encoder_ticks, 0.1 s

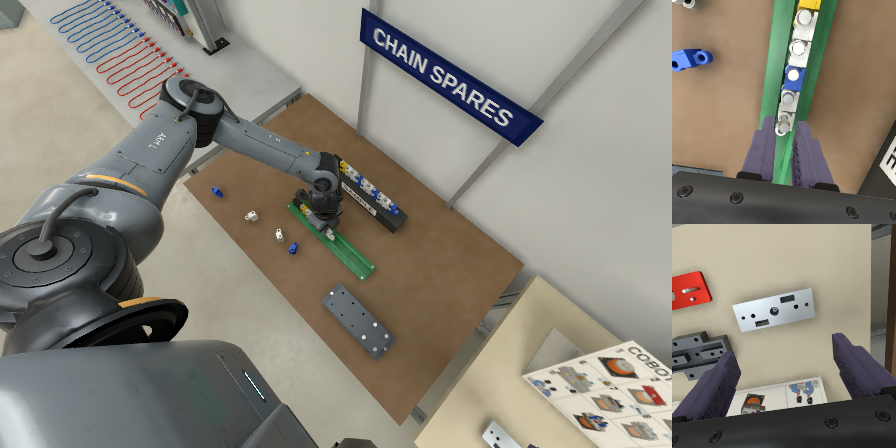R joints -59 123 0 107 -26 2 127, 340 -486 187, 0 0 -100, 0 100 0, 94. L joints 63 49 -106 94 -54 -19 43, 391 291 90, -1 0 -100, 100 2 -1, 21. Torso joints 673. Base. Head 47 69. Camera 198 41 920, 25 27 -93, 73 -68 0
1381,3452,2053,3264,1750,2066,3493,94,2770,2608,839,3123,1429,1829,2532,21,673,0,0,2048,2581,2830

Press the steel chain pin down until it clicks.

1381,3452,2053,3264,1750,2066,3494,94,2773,2610,841,3130,1424,1825,2537,0,673,0,0,2048,2581,2830
